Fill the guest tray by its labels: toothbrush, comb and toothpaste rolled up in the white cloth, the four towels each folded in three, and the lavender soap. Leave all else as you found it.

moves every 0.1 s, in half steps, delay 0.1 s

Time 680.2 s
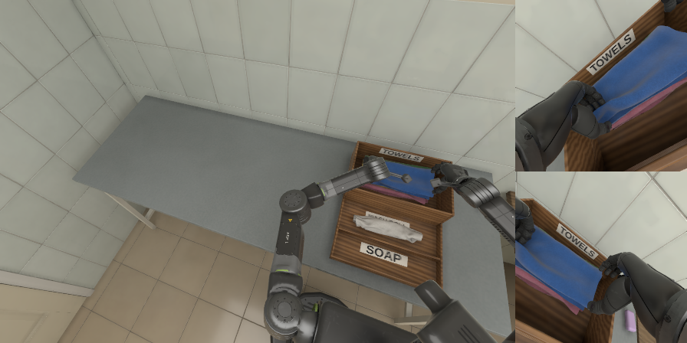C558 R653709368503598518527482595068t515505624i521588625m504588625r487589622l473587610e675672263 L604726386505600501456503410036t515478625i521428625m504428626r487427622l473425609e516691337

L492498488
L492498488
L494496487
L495496489
L495496491
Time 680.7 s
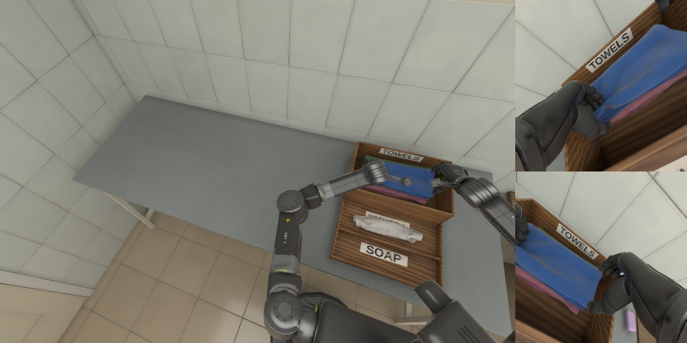C558 R653709368503598518527482595068t515505624i521588625m504588625r487589622l473587610e675672263 L603726384505600501456503410036t515478625i521428625m504428626r487427622l473425609e515691338

L495496491
L495496489
L495494489
L494484494
L497472497
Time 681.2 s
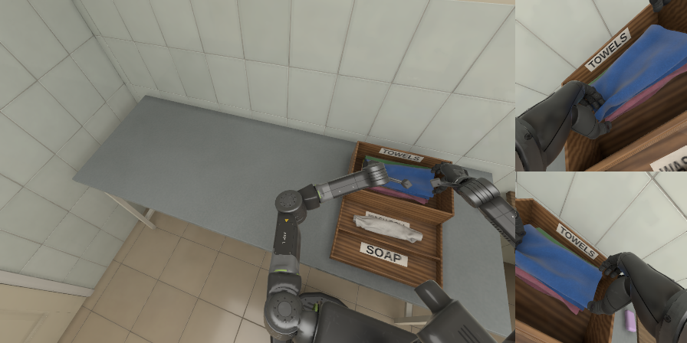C558 R653709368503598518527482595068t515505624i521588625m504588625r487589622l473587610e675672263 L602725381505600501456503410036t515478625i521428625m504428626r487427622l473425609e513691338

L497466497e503478503
L497466497
L497466499
L497468499
L497468497
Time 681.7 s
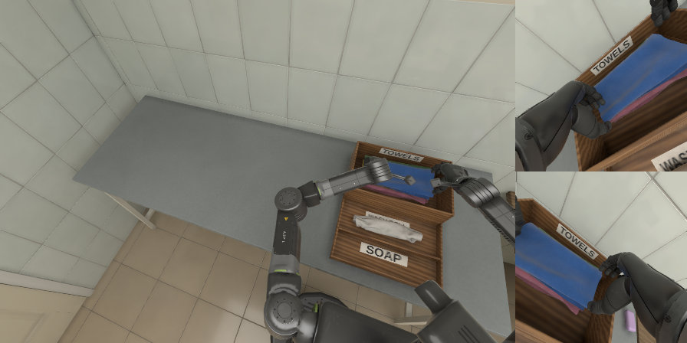C558 R653709368503598518527482595068t515505624i521588625m504588625r487589622l473587610e675672263 L602717381505600501457503410036t515478625i521428625m504428626r487427622l473425609e514686338

L497470497
L499480496
L497490499
hold
hold
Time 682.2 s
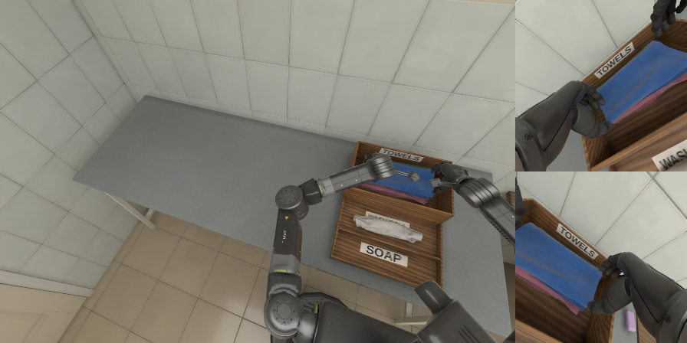C558 R653709368503598518527482595068t515505624i521588625m504588625r487589622l473587610e675672263 L602712380504600501456503410036t515478625i521428625m504428626r487427622l473425609e514684339

R523482493496496499500t500498500i500502500m500502500r500502500l499506498 L475468495502500499500t500502500i500498500m500498500r500498500l500498500
R550468486491494499500r500503500 L453440490504500499500
R562460483490494501500t500496500i500504500m500504500r500504500l499507498 L442426489504500499500t500505500i500496500m500496500r500496500l500496500
R560466484490494501500t500498500i500502500m500502500r500502500 L443432486504500499500t500502500i500499500m500499500r500499500l500499500e453472504
R569484487492494500500t500497500i500503500m500503500r500503500l500505498 L438446484506504498500t500505500i500496500m500496500r500496500l500496500e444478503
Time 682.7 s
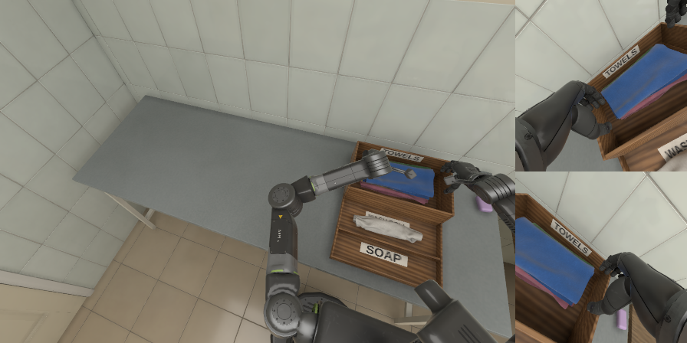C558 R663704366502599512523488597073t515502624i521591625m504591625r487592622l472592608e676669260 L593700379505600504457505410042t515481625i521425625m504425626r487424622l473422609e505679340

R577506486494496500500m500502500 L434466477504506501500t500502500i500499500m500498500r500499500l500499500e439490500
R581518485496496499500t500497500i500503500m500503500r500503500l500502499 L433476475504508501500t500505500i500495500m500495500r500495500l500495500e436496497
R581518485496496499500 L433474473507508502500t500501500i500499500m500499500r500499500l500499500
R579518486496496501500t500497500i500503500m500503500r500502500l500502499 L431474473507508502500t500504500i500495500m500496500r500495500l500495500
R579518486496496501500r500502500l500502499 L431474473504508501500t500502500i500498500m500499500r500498500l500499500
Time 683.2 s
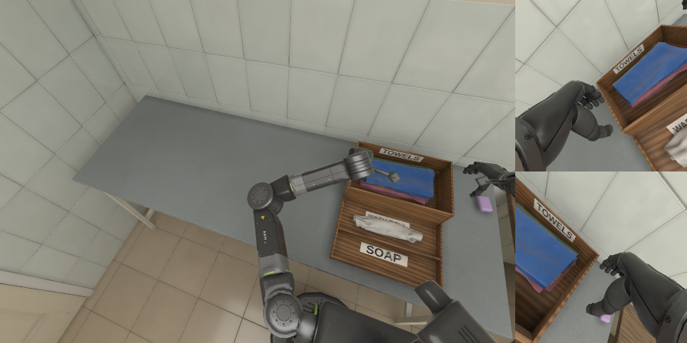C558 R684706362501600507519493598080t515499624i521595625m504594625r487595622l472596607e677672258 L576692373505599510451511413050t515486625i521421625m504421626r487420622l473418609e487678339

R580518488496496499500t500498500i500502500m500503500r500503500l500502499 L431476473504508501500t500505500i500495500m500495500r500495500l500496500
R577520486496496499500t500498500i499502500 L433478473505508503500t500502500i500499500m500498500r500499500l500499500
R558526490498496501500 L442484476504508501500t501504500i500496500m500496500r500496500l500498500
R539532492 L449488478503508501500t501502500i500498500r500498500l500498500
R528538496499498498500 L453492477503508501500t500504500i500496500m500496500r500496500l501499500
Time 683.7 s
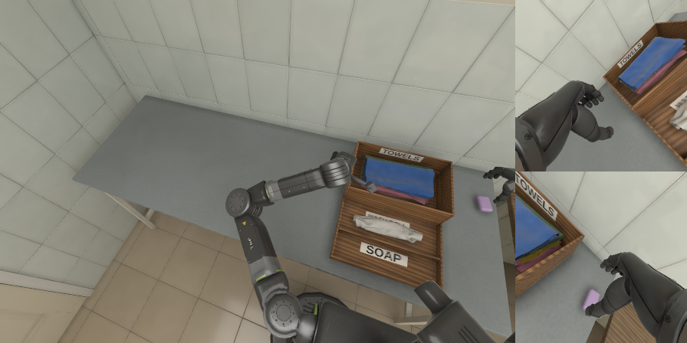C558 R702712360500600503515497599087t515496624i521598625m504598625r487598622l472598605e676675261 L561687367506599514446515417058t515490625i521417625m504417626r487416622l473415609e474678335

R528538496m500501500r500501500 L453492477502506499500t500502500i500498500l500497500
R527538494 L454494479500506500500t500503500i500497500m500497500r500497500l500497500
R527538494t500499500i500501500 L454492479503508501500t500503500i500497500m500497500r500497500l499496499
R528538496497498499500 L454492479503508501500l500498499
R526534496 L456492480502506499500
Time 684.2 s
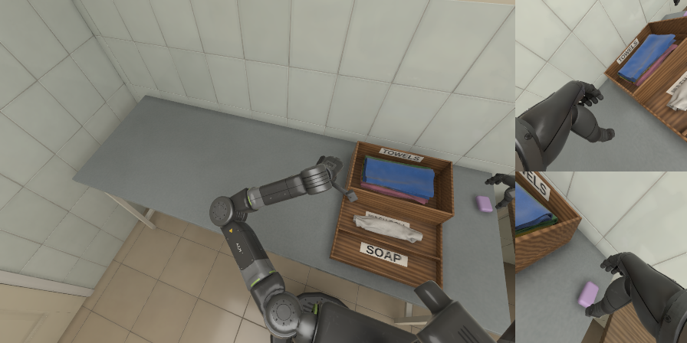C558 R710723359500600503514497599088t515495624i521598625m504598625r487599622l472598605e674680264 L549685362506599516440516422067t515494625i521412625m504412626r487412622l473411609e461678329

R513522496 L471496486
R505506496 L487498493500502500500
L499498498
hold
hold
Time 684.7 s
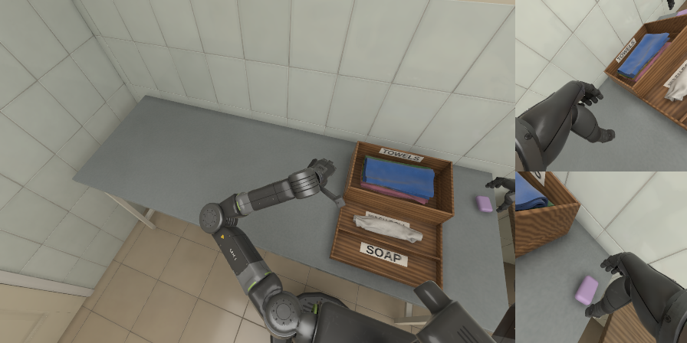C558 R714728358501600502513498599089t514494624i521599625m504598625r487599622l472598605e670681269 L543685359507598516438517424069t515495625i521411625m504411626r487410622l473412610e455678325

hold
R497508499500502500500
R497520499500504500500
R497526499500504500500
R499524498500504500500
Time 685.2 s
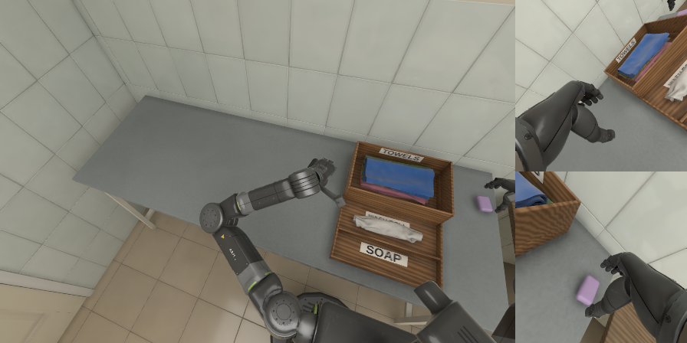C558 R714730358501600502515498599089t514494624i521599625m504598625r487599622l472598605e670682269 L543685359507598516438517424069t515495625i521411625m504411626r487410622l473412610e455678325

R499524498500504500500
R497524499500504500500
R497522499
R497518499
R499516498
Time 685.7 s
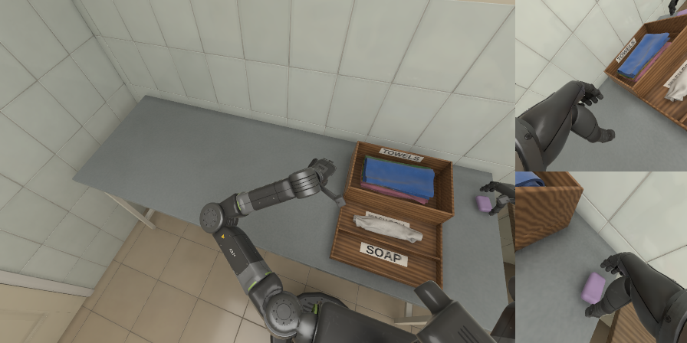C558 R714738359500600501518499598089t514494624i521599625m504598625r487599622l472598605e669686269 L543685359507598516438517424069t515495625i521411625m504411626r487410622l473412610e455678325

R499516498
R499516498
R497516499
R497510497
hold
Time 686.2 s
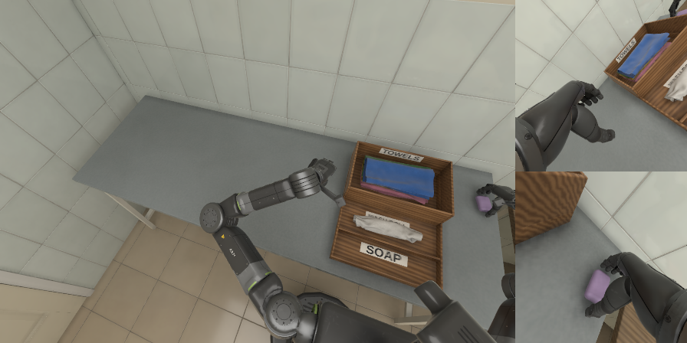C558 R714743359500600501518498598089t514494624i521599625m504598625r487599622l472598605e668688271 L543685359507598516438517424069t515495625i521411625m504411626r487410622l473412610e455678325

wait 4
Rt501501500r500497500l500498501
Rt501506501i500497501m500498500
Rt500502500i500498500r500499500l500499501
Rt500503500m500499500r500499500
Rt500507501i500496500m500498500
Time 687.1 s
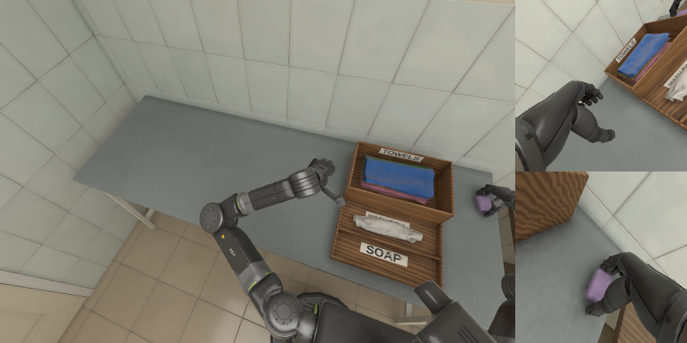C558 R714743359500600501518498598084t515498625i521597626m504597625r487597622l472597606e668688270 L543685359507598516438517424069t515495625i521411625m504411626r487410622l473412610e455678325

Rt500499500i500501500m501500500
Rt500503500i500498500m500498500r500496500l500498501
Rt500498499m500498500r500499500
Rt500502499i500496500m500496500r500497500
Rt500501500i501500500m500499500
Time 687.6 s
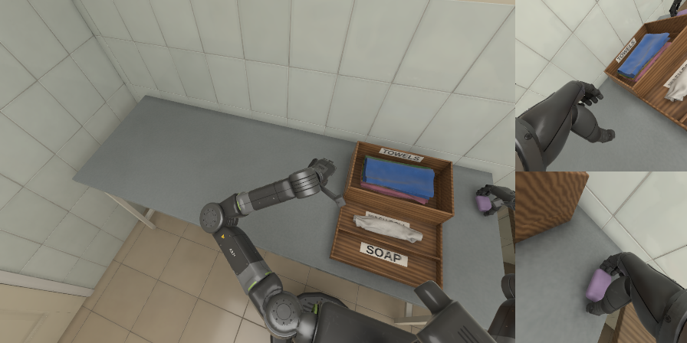C558 R714743359500600501518498598077t515501624i521593626m504593625r487594622l472594607e668688270 L543685359507598516438517424069t515495625i521411625m504411626r487410622l473412610e455678325

Rt500508500i500496500m500497500
Rt500502500i500501500m500499500
Rt500505500i500498500m500498500r500497500l500497501
Rt500499500m500498500r500499500l500498501
Rt500502500i500499500m500499500r500497500l500498501
Rt500508500i500497500m500498500
Rt500512500i500495500m500497500r500496500l500497501
Rt500514499i500493500m500496500
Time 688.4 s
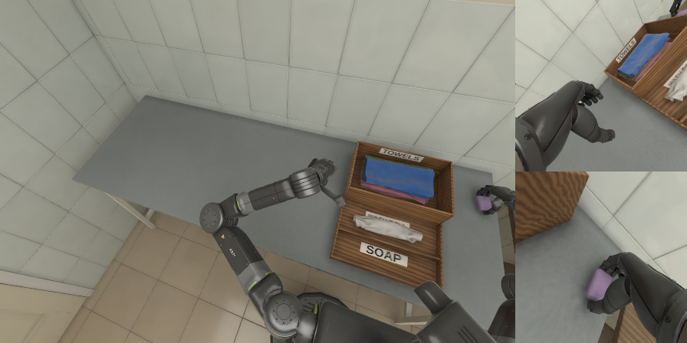C558 R714743359500600501518498598069t515507625i521591626m504591625r487590622l472592608e668688270 L543685359507598516438517424069t515495625i521411625m504411626r487410622l473412610e455678325

Rr500498500
Rt500514499i500492500m500494500l500497500
hold
hold
hold
hold
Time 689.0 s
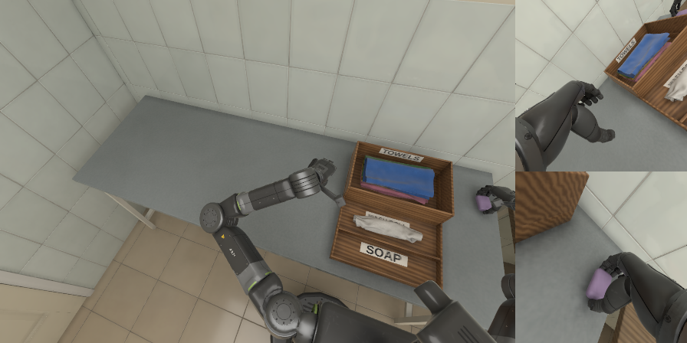C558 R714743359500600501518498598065t515509625i521590625m504590626r487590622l472586609e668688270 L543685359507598516438517424069t515495625i521411625m504411626r487410622l473412610e455678325

R499496496
hold
hold
hold
R497486497
R497476497
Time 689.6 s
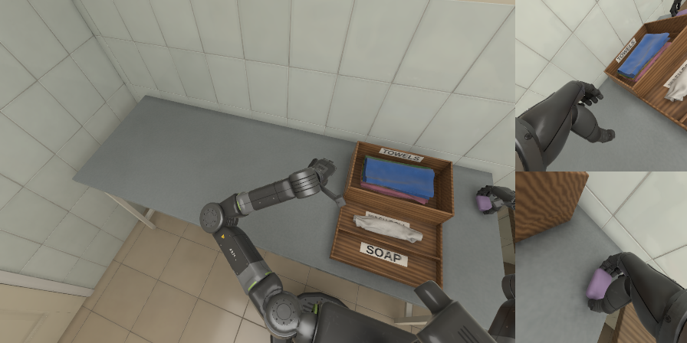C558 R714743358500600501518499598065t515509625i521590625m504589626r487589622l472586609e669688269 L543685359507598516438517424069t515495625i521411625m504411626r487410622l473412610e455678325

R496472495
R496474495e512482490
R496474495
R498470492
R491468484500498500500
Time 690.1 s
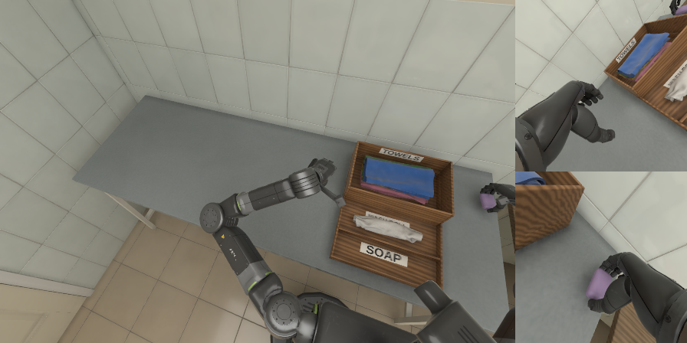C558 R714737358501600501518498598065t515509625i521589625m504589626r487589622l472586609e671685267 L543685359507598516438517424069t515495625i521411625m504411626r487410622l473412610e455679325

R485464478500496500500
R481460472500494500500
R478460471500494500500
R478462471501494502500
R478464469501494502500
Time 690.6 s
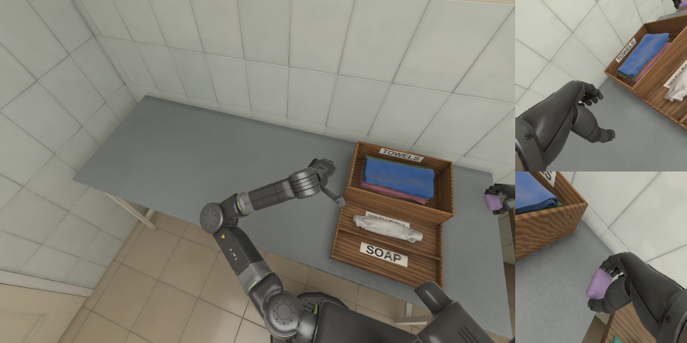C558 R710728352501600501514498599065t515509625i521589625m504589626r487589622l472586609e678681256 L543684359507598516438517424069t515495625i521411625m504411626r487410622l473412610e455679325

R470472459498488501500
R461482447498480501500
R454486441500478500500
R452488440501478502500
R452488440501478502500
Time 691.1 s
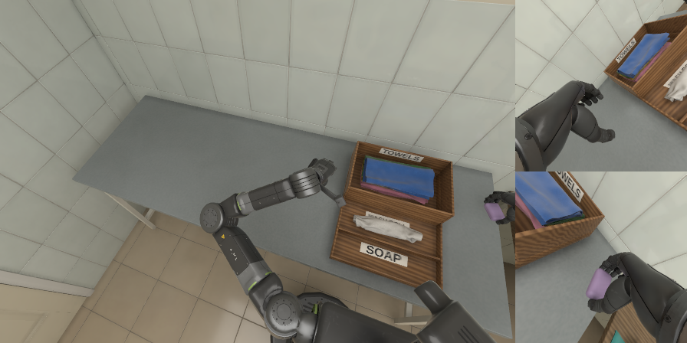C558 R700722338501600501498499600065t515509625i521589625m504589626r487589622l472586609e685680237 L543684359507598516438517424069t515495625i521411625m504411626r487410622l473412610e455679325

R452488441500478500500
R452488441498476501500e508492445
R452488441499476503500e506490446
R452486441501478502500
R454488441500478500500
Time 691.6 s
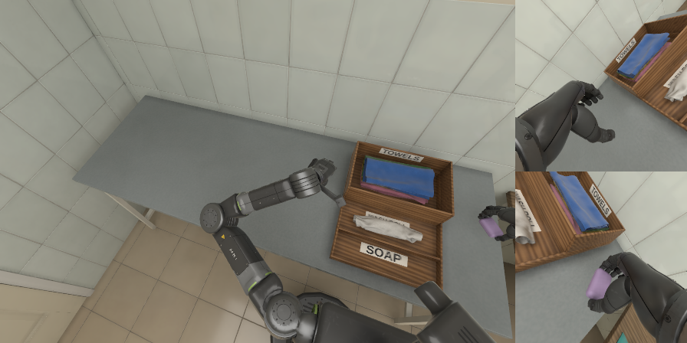C558 R687720322500600502477498597065t515509625i521589625m504589626r487589622l472586609e688679222 L543685359506598516438517424069t515495625i521411625m504411626r487410622l473412610e455679326

R454486441498478501500
R449488445498478501500
R438492461500476500500
R423498476501474502500
R418502486499474503500
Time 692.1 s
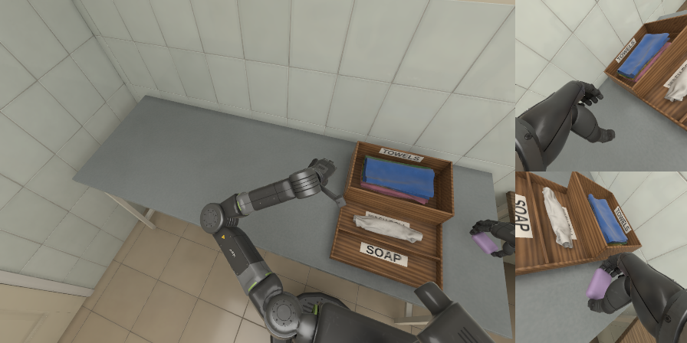C558 R672718310500600502457498590065t515509625i521589625m504589626r487589622l472586609e688679212 L543684359507598516438517424069t515495625i521411625m504411626r487410622l473412610e455679326

R416502486498474501500
R416502486500474500500
R416502486500474500500
R416502486501474502500
R416502484501474502500e500496521
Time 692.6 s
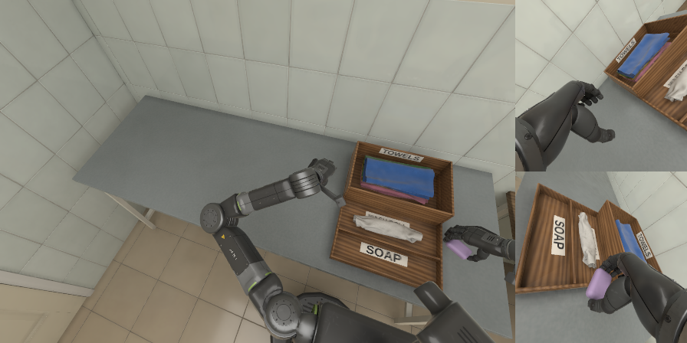C558 R653719307500600501438499579065t515509625i521589625m504589626r487589622l472586609e688679214 L543684359507598516438517424069t515495625i521411625m504411626r487410622l473412610e455679326

R416500484500474500500 Le495496497
R416500486500474500500
R416502486500474500500
R420504485500476500500
R428504491500478500500
